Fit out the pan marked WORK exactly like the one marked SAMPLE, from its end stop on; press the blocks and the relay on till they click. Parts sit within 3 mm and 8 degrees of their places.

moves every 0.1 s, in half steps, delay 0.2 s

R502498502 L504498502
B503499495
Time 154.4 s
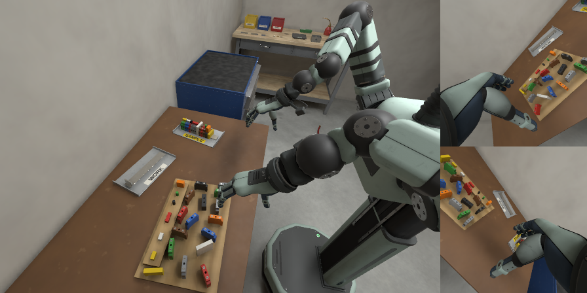C542 R543609401501600499402501518081t513490603i518589604m503589605r489590602e609528440 L519597317499600500598501482081t513510603i518411604m503411605r489410602e590542264

R504500501 B511496484
B522492468
B532487454
B540484442
L494502510 B544481434
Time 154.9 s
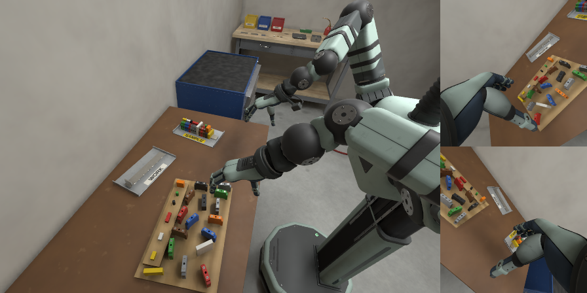C542 R542608410500600500403500524081t513490603i518589604m503589605r489590602e609528445 L512596328499600501597501476081t513510603i518411604m503411605r489410602e581542270

B547480430
R508496500 B546480431
B543482436
B538484444
B530488455
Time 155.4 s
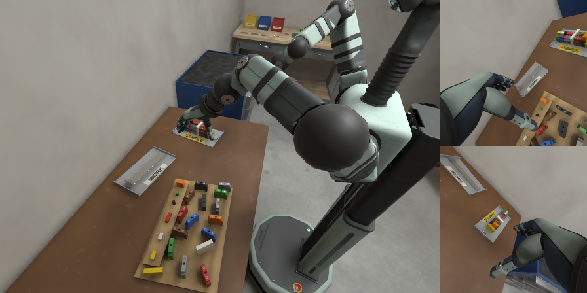C542 R535609454501600499412501548081t513490603i518589604m503589605r489590602e610528468 L486597382500600500588501452081t513510603i518411604m503411605r489410602e541542305

B520492470
B509497486
hold
hold
hold
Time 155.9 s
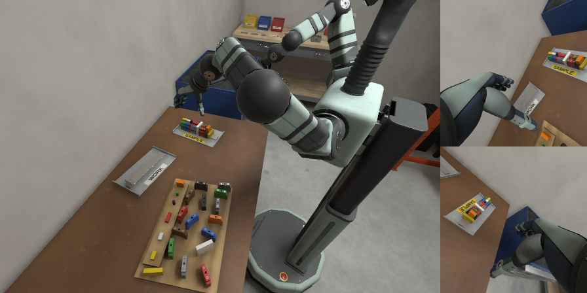C542 R537609475501600499418501558081t513490603i518589604m503589605r489590602e614527481 L480597409499600500582501442081t513510603i518411604m503411605r489410602e523542330

hold
hold
hold
hold
hold
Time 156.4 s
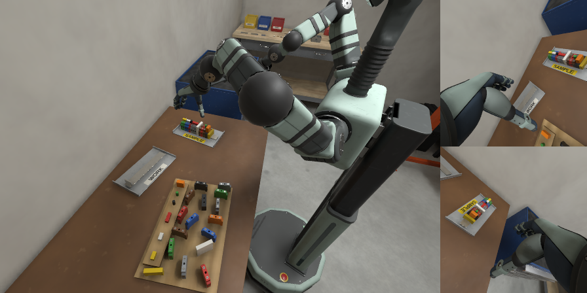C542 R537609473501600499418501558081t513490603i518589604m503589605r489590602e614528481 L480597408499600500582501442081t513510603i518411604m503411605r489410602e522542330

hold
hold
E513505
E536514
E556522
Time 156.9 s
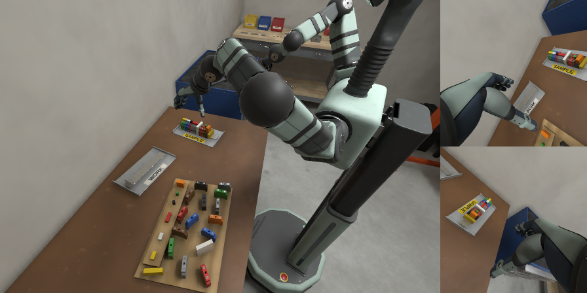C542 R537608473500600499418501558081t513490603i518589604m503589605r489590602e614528481 L480597407499600501582501442081t513510603i518411604m503411605r489410602e522542330

E558524
E540517
hold
hold
hold
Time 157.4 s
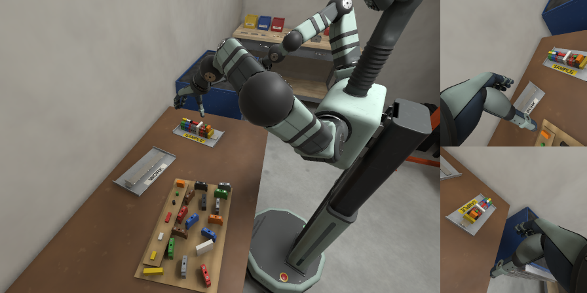C542 R537609473500600499418501558081t513490603i518589604m503589605r489590602e614528481 L480597407499600501582501442081t513510603i518411604m503411605r489410602e522542330

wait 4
Li499500500m500507500r500502500
Li497500500m500525495r500521501
Li496500500m501544478r501546487
Li496500500m502543461r502550465
Lm501525464r502532455
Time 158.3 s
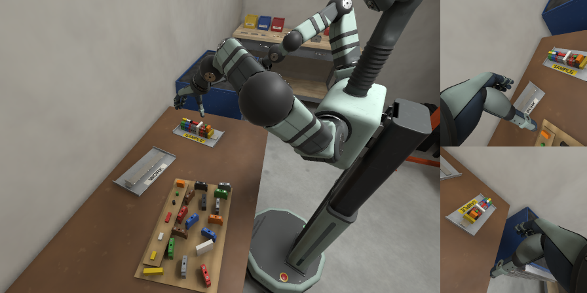C542 R537609473500600499418501558081t513490603i518589604m503589605r489590602e614528481 L480597407499600501582501442081t513510603i517411604m503421605r489416603e522542330

Lm501508483
Lm500502494
Lm500501497r500500496
L502500498500498500500t500498501i500506502m500500497r500500498
L501506488500492500500t500495501i500510501
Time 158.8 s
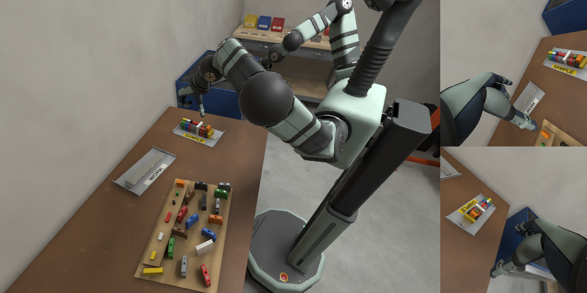C542 R537609473500600499418501558081t513490603i518589604m503589605r489590602e614528481 L480597407499600501582501442061t513511603i513411604m505463566r492466558e522542330

L501514476500484500500t500492501i500512501
L500520464500474500500t500489501i500510500
L500526454500468500500t500490501i500503500
L497528450498464500500i500503500
L497530448498464500500i500501500
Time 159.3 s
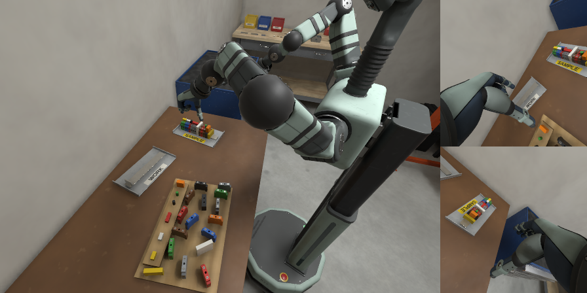C542 R537609473500600499418501558081t513490603i518589604m503589605r489590602e614528481 L479600403500600501588501452047t513503605i513424605m505463563r492466555e523543328

L497530450498464502500t500496501i501511500m500500499r500500499
L497532448500462500500t500502499i500501500m500501500r500501500
L497532448500462500500t500500499m500501500r500500501
L497530448498462500500t500501499m500500501r500500501e502492506
L497530448498462500500t500499500i500499500m500499500e507484512
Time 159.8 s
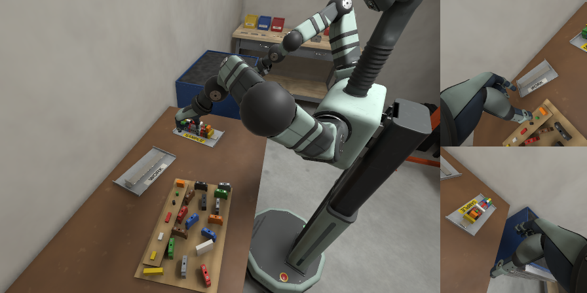C542 R537609473500600499418501558081t513490603i518589604m503589605r489590602e614528481 L478609389499600500599501485035t513495606i513432606m505463562r492466555e523544325

L499530448500464500500t500489500i500512499m500499498r500500498e509482512
L499530448498464500500t500499500i500499500m500500499r500500499e505484516
L497530448498462502500t500500499i500497500m500500501e503484520
L495530448498462502500t500503500m500500501r500500501e501486522
L497530448500462500500e501488522
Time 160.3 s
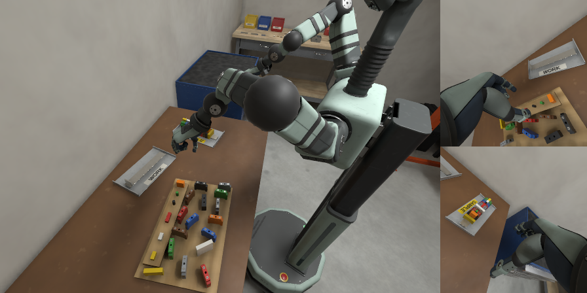C542 R537608473500600499418501558081t513490603i518589604m503589605r489590602e614528481 L476617375500600500598500519030t513491605i513434605m505463561r492466555e524541327

L497530448500462500500i500499500e497490524
L497530448500464500500e495490526
L497530448500464500500
L497530446498462500500
L497530446498462500500e485506523
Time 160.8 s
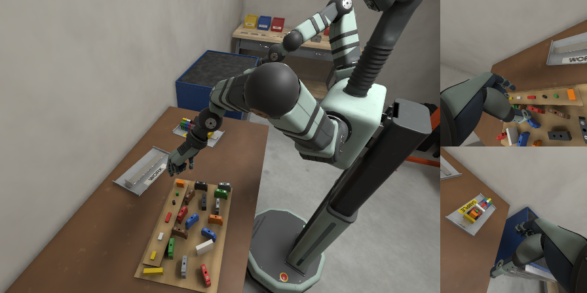C542 R537608473500600499418501558081t513490603i518589604m503589605r489590602e614528481 L475626360500600500585500552036t513494605i513428605m505463562r492466556e524538332

L497530448500464500500e487506523
L497530448500464502500
L499530448498462502500
L497530448498462500500
L497530448500464500500
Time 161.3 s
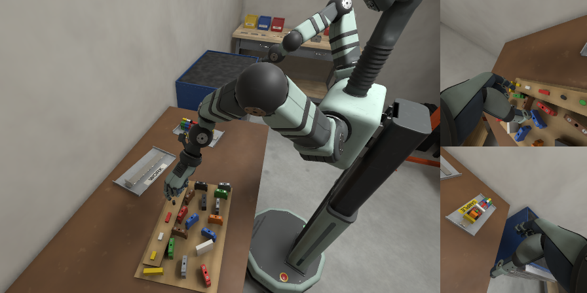C542 R537609473500600499418501558081t513490603i518589604m503589605r489590602e614528481 L473635346500600500562500578036t513494605i513428605m505463562r492466556e521541335

L497530448500464500500e483520511
L497530448500462500500e481520517
L497528448500462500500
L497530448500464500500
L497530448498466500500
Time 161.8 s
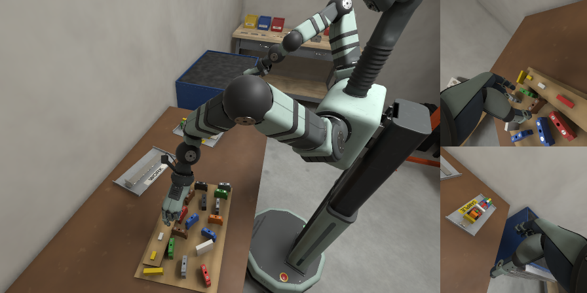C542 R537609473500600499418501558081t513490603i518589604m503589605r489590602e614528481 L471644332500600500531500595036t513494605i513428605m505463562r492466556e516547337

L498526454498468502500
L500520464500474502500
L501514474500480500500
hold
L502500498
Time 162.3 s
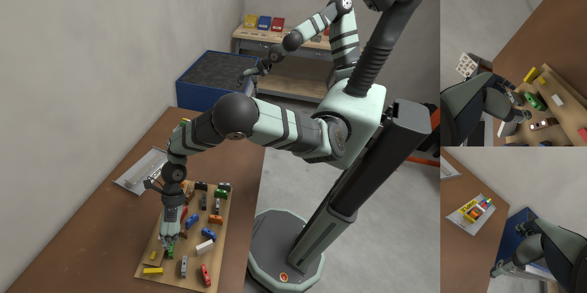C542 R537609473500600499418501558081t513490603i518589604m503589605r489590602e614528481 L470652319500600500500500600036t513494605i513428605m505463562r492466556e511555335

hold
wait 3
L504496500
L506496502
L506496502
hold
